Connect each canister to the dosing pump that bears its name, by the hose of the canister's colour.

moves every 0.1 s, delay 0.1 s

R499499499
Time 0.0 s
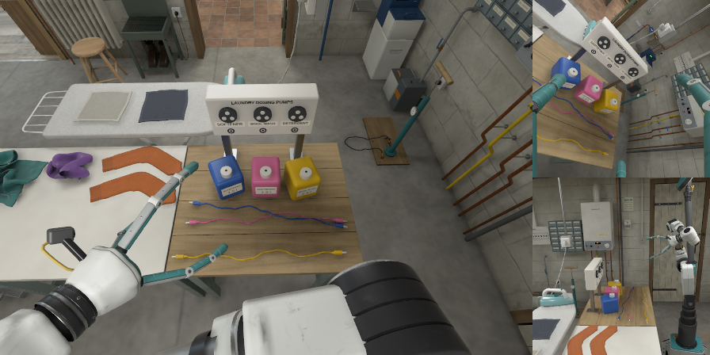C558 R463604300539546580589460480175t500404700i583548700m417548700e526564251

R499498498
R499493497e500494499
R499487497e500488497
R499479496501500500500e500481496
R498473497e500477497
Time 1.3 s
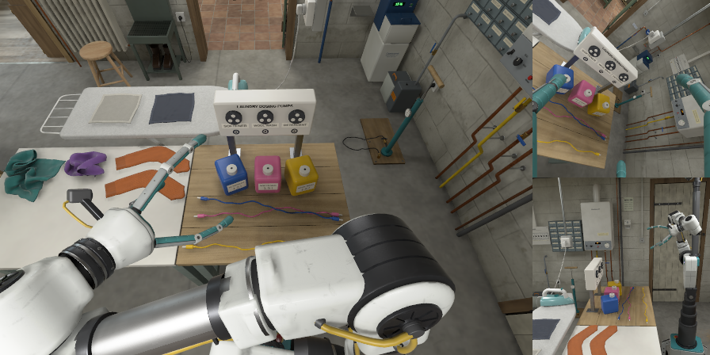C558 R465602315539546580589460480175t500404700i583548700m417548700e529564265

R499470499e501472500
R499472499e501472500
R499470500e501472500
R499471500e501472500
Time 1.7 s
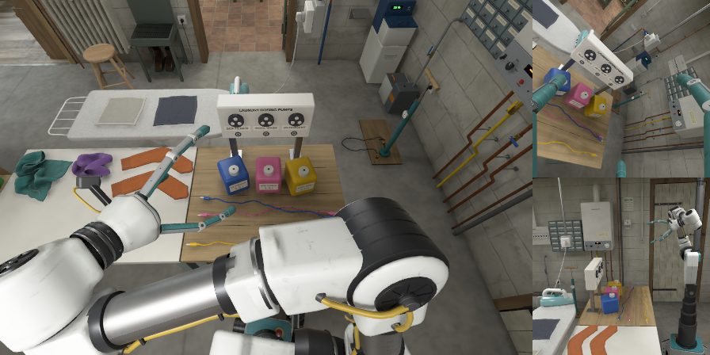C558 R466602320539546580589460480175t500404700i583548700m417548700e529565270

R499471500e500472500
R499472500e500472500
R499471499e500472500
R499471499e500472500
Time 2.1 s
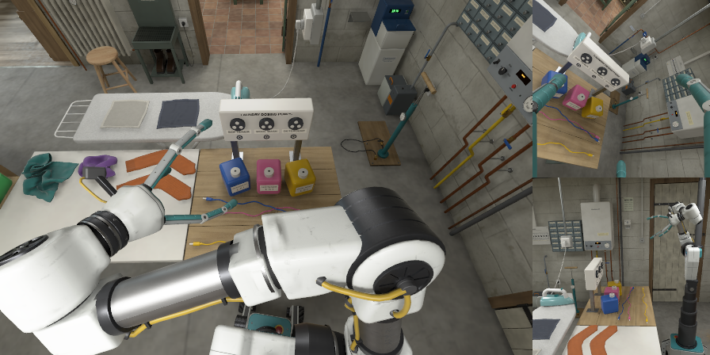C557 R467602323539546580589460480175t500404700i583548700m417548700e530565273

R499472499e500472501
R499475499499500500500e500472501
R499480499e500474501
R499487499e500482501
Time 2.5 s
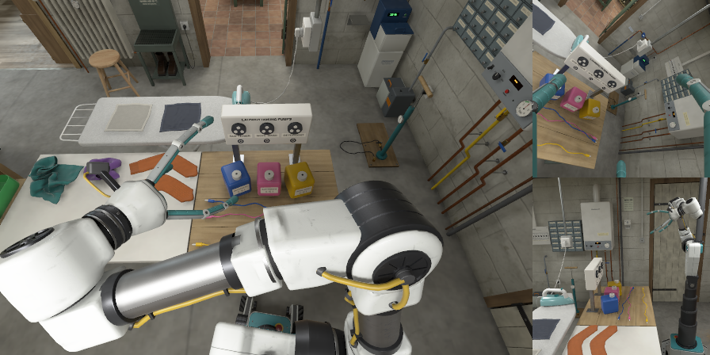C557 R467603325539546580589460480175t500404700i583548700m417548700e530565275

hold
hold
hold
R499498499
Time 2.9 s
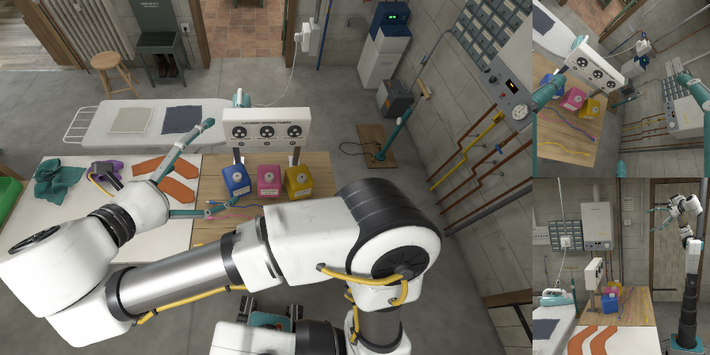C557 R467604326539547580589460480175t500404700i583548700m417548700e530566275

hold
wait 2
B500503501
B500510503
B499521506
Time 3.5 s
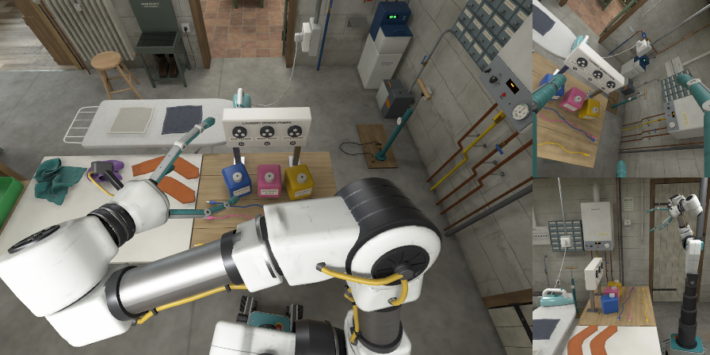C557 R467604326538547580590460480175t500404700i583548700m417548700e528566276

B498533509
B497544512
B497553515
B497559517
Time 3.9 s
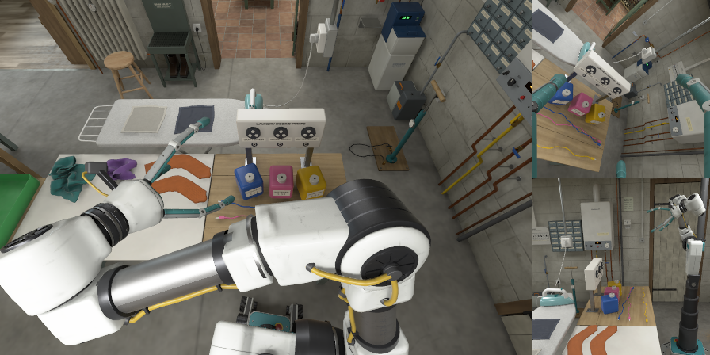C557 R463604326538547580590460480175t500404700i583548700m417548700e523567276

B496563518
B496565518
B496566519
B496565519
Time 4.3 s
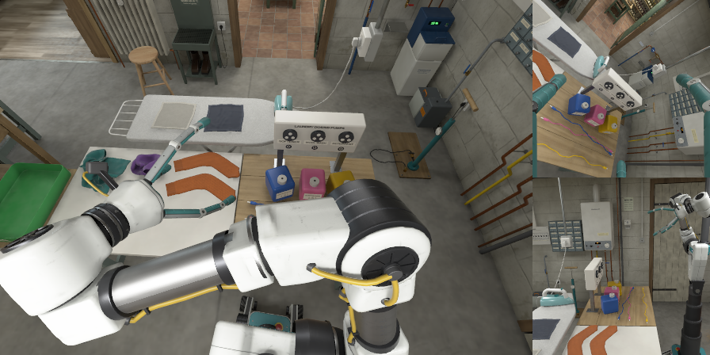C557 R465605326539546580589460480175t500404700i583548700m417548700e528567275

B496561518
B496556516
B497549514
B498541511
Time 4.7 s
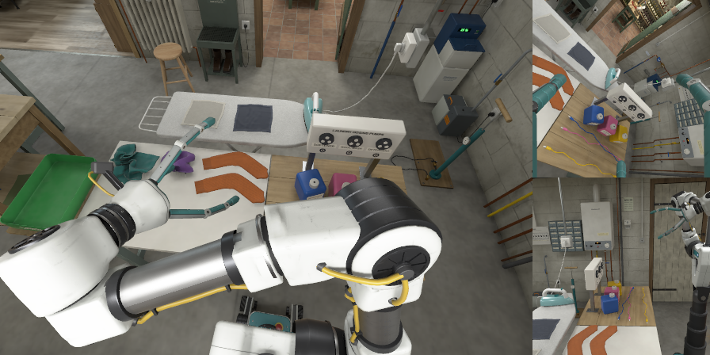C558 R468604326539547580589459480175t500404700i583548700m417548700e533566275

B498531509
B499520506
B500509503
hold
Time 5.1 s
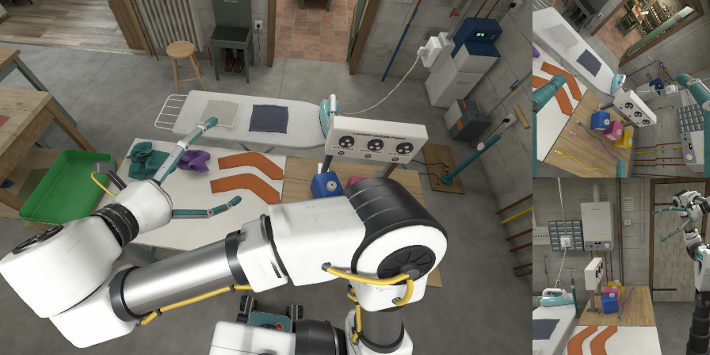C558 R470604325539546580589459480175t500404700i583548700m417548700e537566275

hold
hold
hold
hold
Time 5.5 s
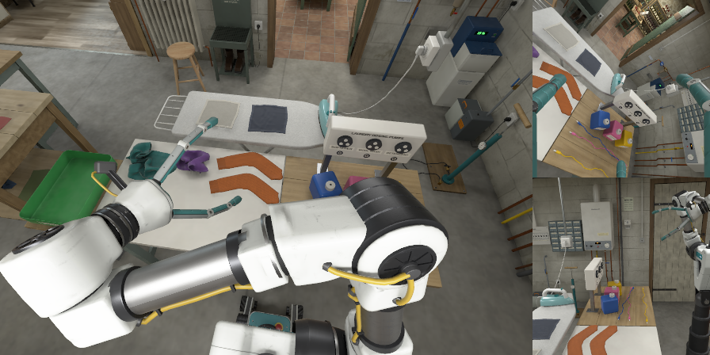C557 R467604326538547580590460480175t500404700i583548700m417548700e530566275

hold
hold
hold
hold
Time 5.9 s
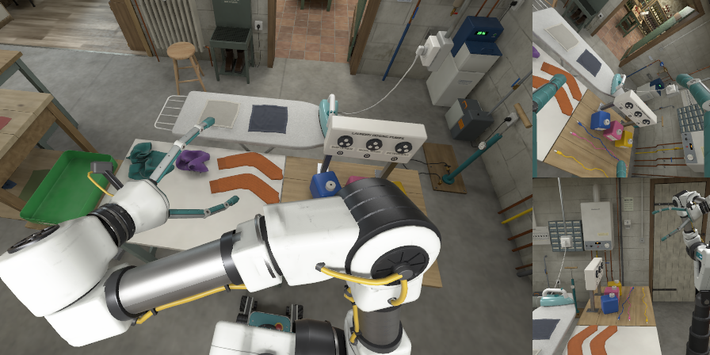C558 R467604326539547580589460480175t500404700i583548700m417548700e531566275

hold
hold
R499499500500500501500
R500500502500501504500
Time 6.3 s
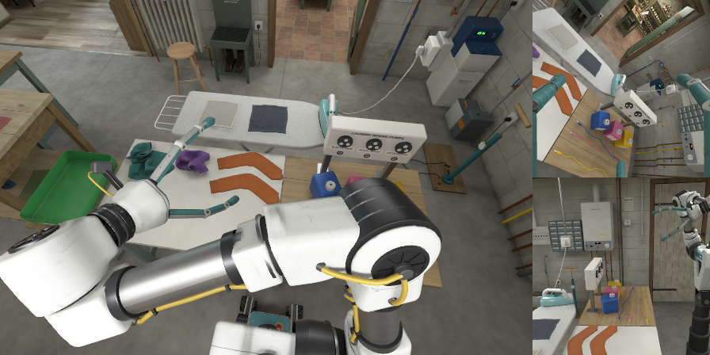C557 R467604326538547580589460480175t500404700i583548700m417548700e531566275

R502500506501502508500
R504500510501503512500
R506501514501505516500e518504515
R508502517501506521500e522506520
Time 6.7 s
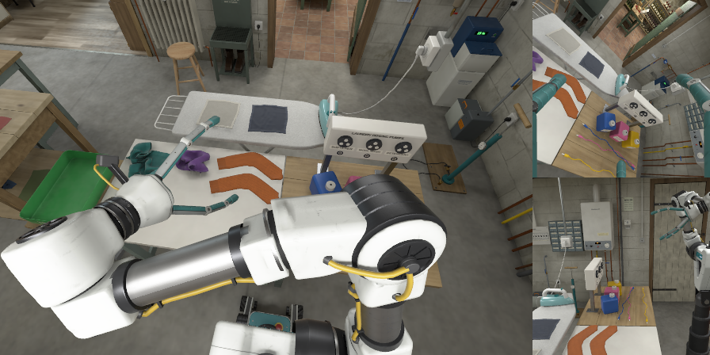C557 R468605329535550579593470477175t500404700i583548700m417548700e534567278

R509503521501508525500e526508523
R511504525502509529500e531510525
R513506528501512533500e535513528
R515508531501514536500e540516530
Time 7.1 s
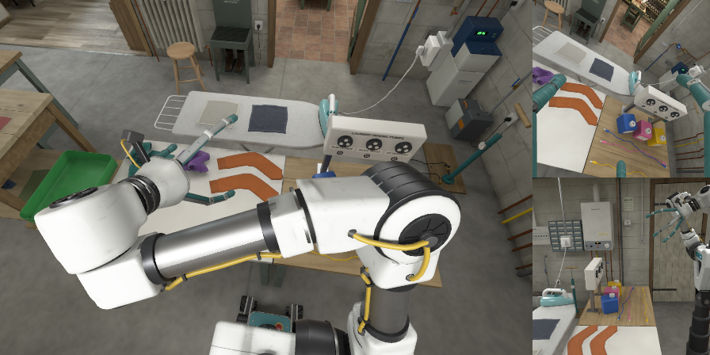C558 R471607336527558577595499468175t500404700i583548700m417548700e543570285

R517510535500517539500e543519532
R519512538499519542500e547524533
R522515540497522544500e550529534
R524519542496525546500e553534534
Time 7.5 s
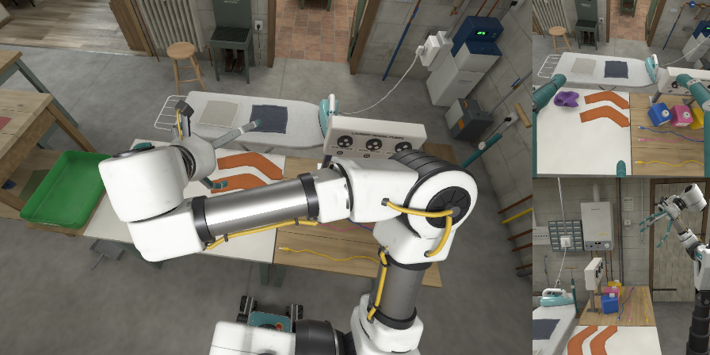C558 R476611347513568572578538451175t500404700i583548700m417548700e557576295

R527522544495528548500e555539532
R529527545493531549500e557543530
R531531545492534550500e558548527
R534535545490536550500e559553524
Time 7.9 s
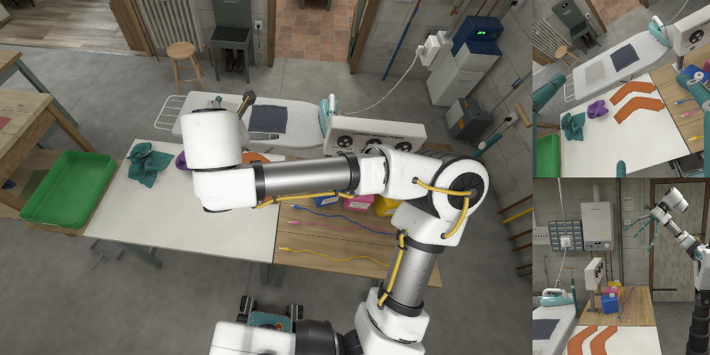C558 R483620361497575566531564429175t500404700i583548700m417548700e574589305

R537539544488538550500
R539543543486540550500
R541547540485542549500
R543552537483543548500
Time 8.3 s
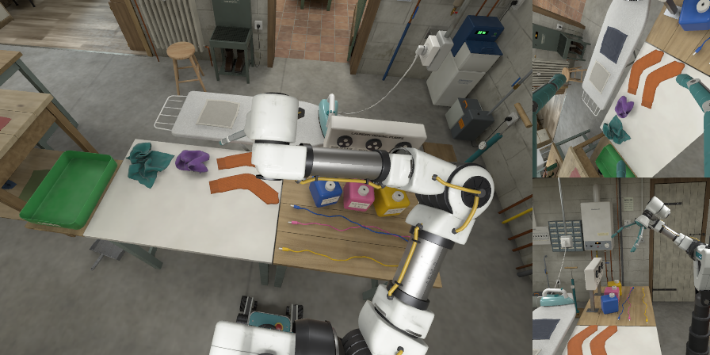C558 R496635376480578559457547423175t500404700i583548700m417548700e591607310

R545555533482544547500
R546558529481544546500
R547560524480544544500
R547562519479544542500
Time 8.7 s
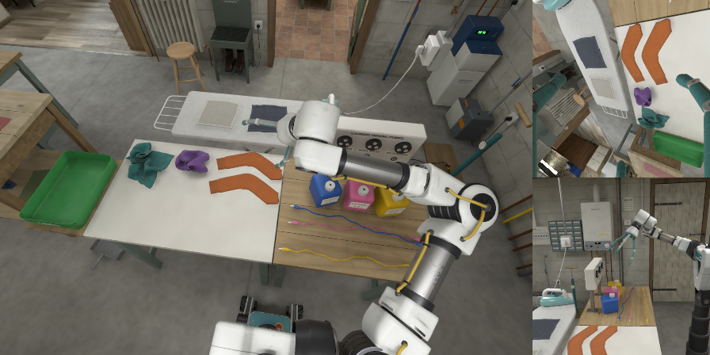C558 R508651384469577556417506445175t500404700i583548700m417548700e608627308

R547562514478544540500
R547562510478543538500
R546561505479541536500
R544560500479540533500
